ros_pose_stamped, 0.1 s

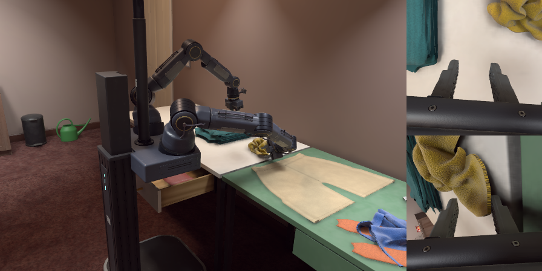R 657 -101 813, 11 83 -54, -7 -54 -84, 42. L 594 99 971, 17 0 -98, 0 -100 0, 40. Base. Camera -563 -1260 1491, 53 78 -33, 83 -56 2
right_pose: {position: {x: 0.6569, y: -0.1013, z: 0.8135}, orientation: {x: -0.877, y: 0.058, z: -0.032, w: 0.477}}
right_gripper: {position: 0.0417}
left_pose: {position: {x: 0.5939, y: 0.0987, z: 0.9713}, orientation: {x: -0.996, y: 0.000, z: -0.088, w: 0.001}}
left_gripper: {position: 0.0400}
base: {forward: 0.0000, left: 0.0000, turn_left: 0.000}

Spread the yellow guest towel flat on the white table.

right_pose: {position: {x: 0.6564, y: -0.1025, z: 0.8119}, orientation: {x: -0.877, y: 0.058, z: -0.032, w: 0.477}}
right_gripper: {position: 0.0297}
left_pose: {position: {x: 0.5940, y: 0.0984, z: 0.9713}, orientation: {x: -0.996, y: 0.000, z: -0.088, w: 0.001}}
base: {forward: -0.0002, left: 0.0002, turn_left: 0.000}
